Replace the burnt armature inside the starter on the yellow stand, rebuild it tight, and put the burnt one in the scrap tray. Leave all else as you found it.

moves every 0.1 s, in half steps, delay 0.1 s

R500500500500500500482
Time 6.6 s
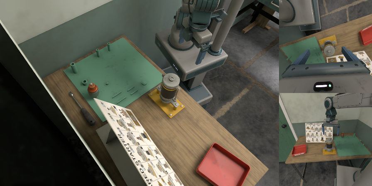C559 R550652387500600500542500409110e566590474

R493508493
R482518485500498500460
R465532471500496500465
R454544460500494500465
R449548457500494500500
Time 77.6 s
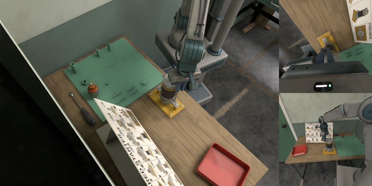C559 R543684365501600500406501467009e561596446

R503500506500388502500
R503500504500400500500
R500500502500436500500
R500500500500480500510
R497498496500540500505
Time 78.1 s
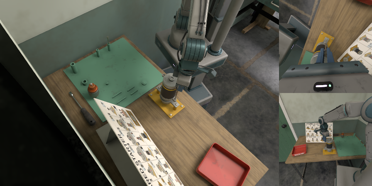C559 R545684366500600500469500405009e559596447

R497498494500590500500
R495500495500612500500
R495500497500616500500
R494500499500614500500
R496500499500598500486
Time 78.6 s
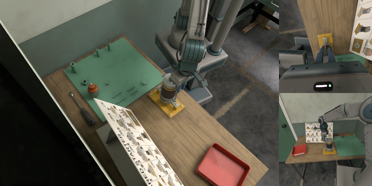C559 R544684365500600500412500452014e560596446

R500500500500518500500
R504500499498432500500
R504500501498392500500
R505500503500386500500
R505500503500388500500
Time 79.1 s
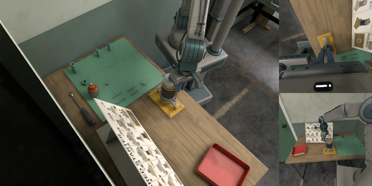C559 R544684365500600500415500447009e560596446

R503500504500398500500
R500500502500434500500
R500500500500480500510
R497500496500540500506
R497500494500590500500
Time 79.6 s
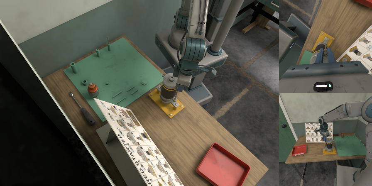C559 R545684366500600500469500405019e559596448

R497500494500612500500
R495500497500616500500
R494500499500614500500
R494500499500598500485
R498500500500518500500
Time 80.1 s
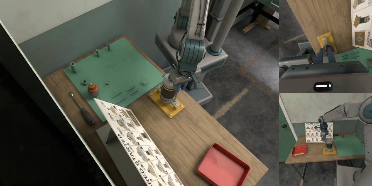C559 R543684364500600500404500472015e561596446

R504500501500432500500
R505500503500392500500
R505500503500384500500
R503500506500386500500
R503500506500394500500
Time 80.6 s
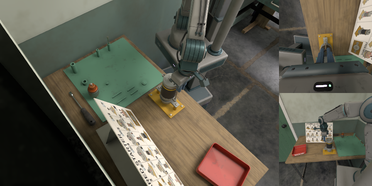C559 R544684365500600500429500430009e560596447

R501500504500434500500
hold
hold
R498500498500500500500
hold
hold
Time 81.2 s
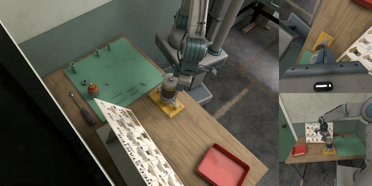C559 R545684366500600500472500404009e559596448

R497500496500548500510
R495500495500596500505
R495500495500614500500
R495500497500616500500
R493500497500614500500
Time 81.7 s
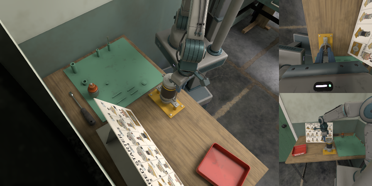C559 R544684365500600500418501443014e559596446

R494500499500598500486
R500500500500518500500
R504500501498432502500
R505500503498392502500
R505500503500386500500
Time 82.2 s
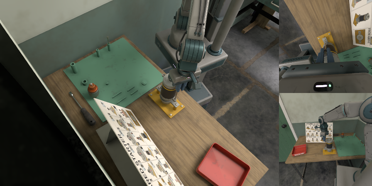C559 R544684365500600500410500457009e560596446

R503500506502388500500
R503500504500398500500
R500500502500436500500
R500500500500482500510
R497500496500540500506
